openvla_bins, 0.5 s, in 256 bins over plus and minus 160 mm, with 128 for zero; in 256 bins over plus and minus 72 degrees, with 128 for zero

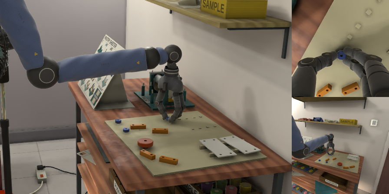R 96 78 1984, -4 95 30, 82 20 -54, 13, tips 0 -18 177, 15 17 178, -15 17 178. Base. Camera 1464, 4 -95 -30

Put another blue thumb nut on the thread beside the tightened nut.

138 85 157 128 116 124 0 128 128 128 128 128 128 128 128 128 128 128 128
